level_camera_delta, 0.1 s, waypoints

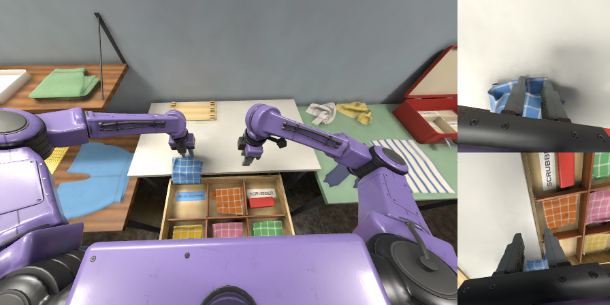R 65 509 290, -13 99 0, 4 0 -100, 35. L -190 605 367, 0 100 0, 100 0 6, 28. Base. Camera 750, 0 85 53, 100 0 0

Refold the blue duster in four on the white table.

R500500500500500500500 L500513499500500500500 B500500500
